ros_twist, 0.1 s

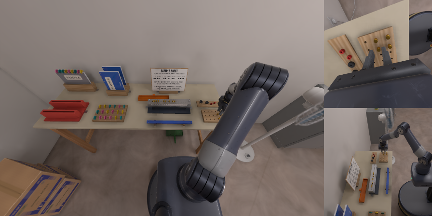R 493 -282 65, 0 0 -100, -100 1 0, 24. Base. Head 0 52. Camera 16 152 723, 62 0 -79, 0 -100 0

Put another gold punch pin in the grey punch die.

twist: {linear: {x: 0.001, y: 0.000, z: -0.050}, angular: {x: 0.00, y: 0.00, z: 0.00}}
gripper: {position: 0.019}
cmd_vel: {linear: {x: 0.000, y: 0.000}, angular: {z: 0.00}}
head: {pan: 0.00, tilt: 0.00}
